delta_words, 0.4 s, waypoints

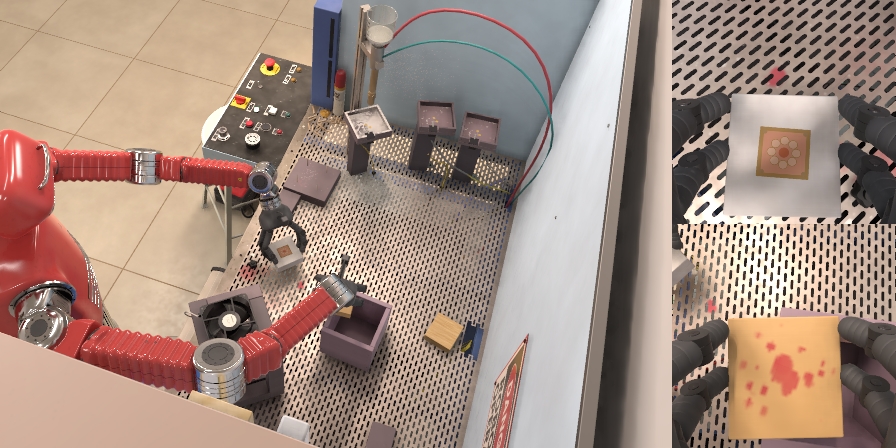R 90 1487 814, 13 85 51, 97 0 -24, 70, tips 18 -43 147, 18 43 146, -18 46 147, -18 -46 146. L -60 1611 1000, 29 81 -51, -87 0 -48, 70, tips 18 43 147, 18 -43 147, -18 -46 146, -18 46 147. Camera 1699, 4 82 56, 100 -5 0

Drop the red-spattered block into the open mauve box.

R right 49 down 22 near 31 tipaway 2 cw 7 tipright 1 open 1t500500500i500500500m500483499r500516499 L left 4 down 27 near 50 cw 8 open 1i500499500m500516499r500483499
